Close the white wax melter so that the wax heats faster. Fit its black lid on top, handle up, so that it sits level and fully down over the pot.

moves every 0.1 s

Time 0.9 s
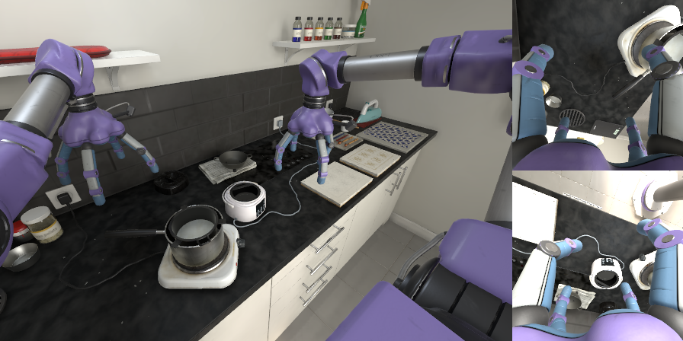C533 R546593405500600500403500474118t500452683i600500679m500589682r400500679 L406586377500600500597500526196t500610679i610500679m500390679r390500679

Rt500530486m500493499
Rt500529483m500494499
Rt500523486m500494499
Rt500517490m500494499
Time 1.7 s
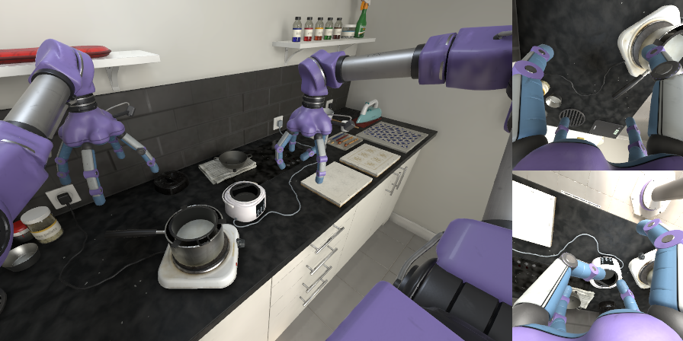C533 R544593406498600497404497474046t500508655i600500679m500573679r400500679 L406586377500600500597500526196t500610679i610500679m500390679r390500679

R476508514492496514500t500513490
R470508515492494520500t500513489
R465508515494493527500t500513488
R466507514497494532500t500512486
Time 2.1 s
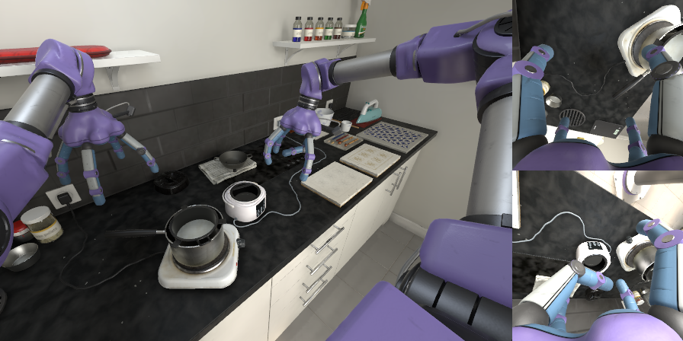C533 R531597411471595485411468468027t500525642i600500679m500572679r400500679 L406586377500600500597500526196t500610679i610500679m500390679r390500679

R469507512499495534500t500509481
R474506510501498534500t500505488
R479507509503501535500t500502494
R483508509504505535500t500500495
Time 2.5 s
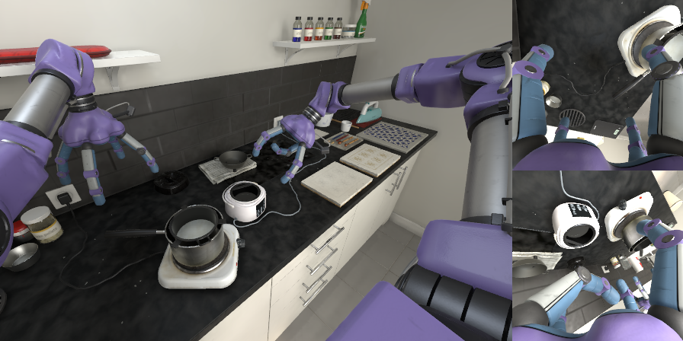C533 R518598416431571483438431464019t500534625i600500679m500572679r400500679 L406586377500600500597500526196t500610679i610500679m500390679r390500679

R485510508504509534500t500500496
R485510507503513532500t500500498
R485511507501516530500
R485512507499518526500t500500497
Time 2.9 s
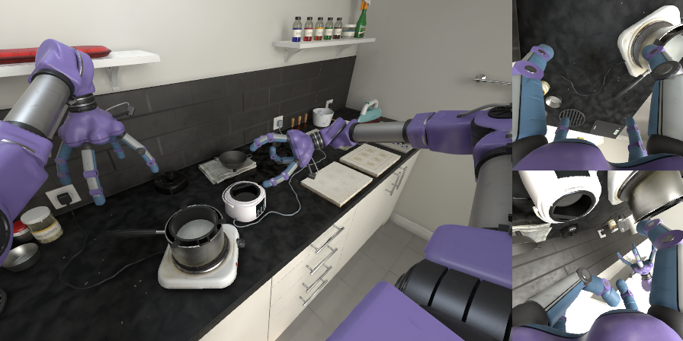C533 R511601420406533500469410469019t500534622i600500679m500572679r400500679 L406586377500600500597500526196t500610679i610500679m500390679r390500679

R484512506497519523500t500499497
R483509505495519521500t500500499
R481509506492520519500t500500501
R478508507490521517500t500500502
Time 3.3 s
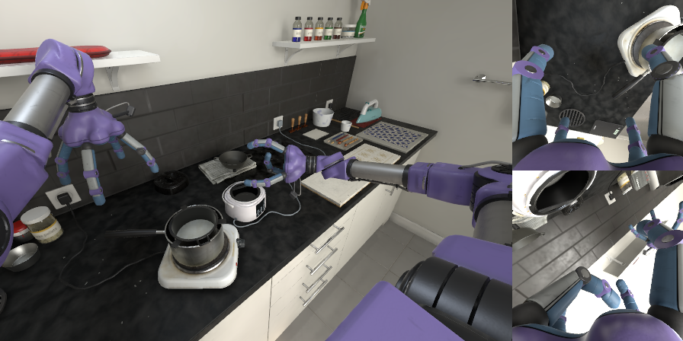C533 R504605423403505525490402482019t500534620i600500679m500572679r400500679 L406586377500600500597500526196t500610679i610500679m500390679r390500679

R477506506488520516500t500500502
R476504507486520515500
R474503508483520514500t500500498
R473502508481519512500
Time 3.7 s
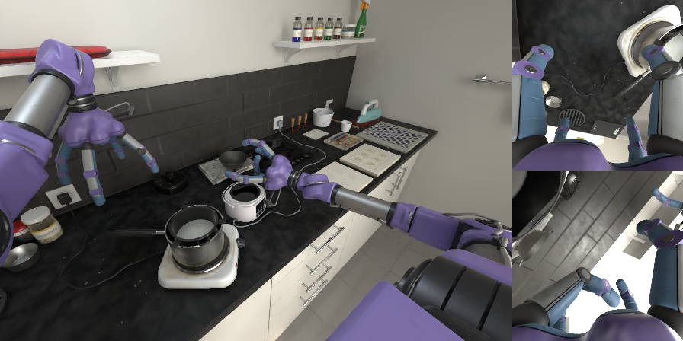C533 R495607428415493553509400502019t500534621i600500679m500572679r400500679 L406586377500600500597500526196t500610679i610500679m500390679r390500679

R473501510480518510500t500500499
R472502511479516508500t500500501
R472502511479514506500t500500502
R472503511479512504500
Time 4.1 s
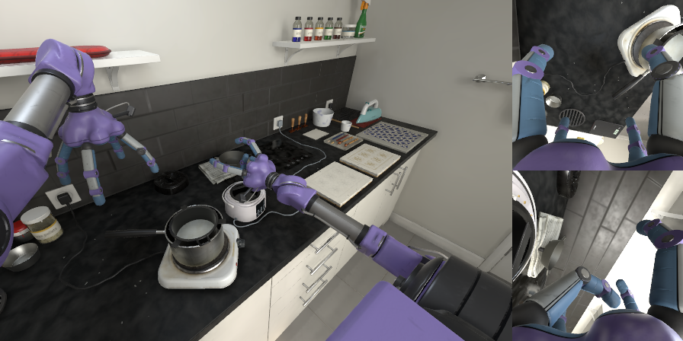C533 R485609433430503572525407528019t500534621i600500679m500572679r400500679 L406586377500600500597500526196t500610679i610500679m500390679r390500679

R472504512479511501500
R471506514479509498500t500500498
R468508515480507495500
R464511518480504490500
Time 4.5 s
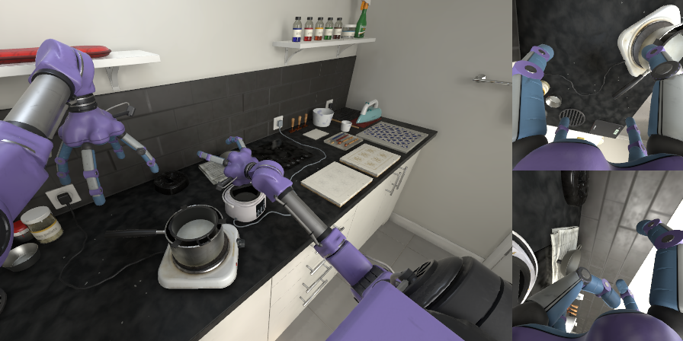C533 R473613439441527576528419551019t500534620i600500679m500572679r400500679 L406586377500600500597500526196t500610679i610500679m500390679r390500679

R461512519481500487500t500500501
R459511519484495484500t500500502
R458511519486492483500t500500502
R458510518489491483500
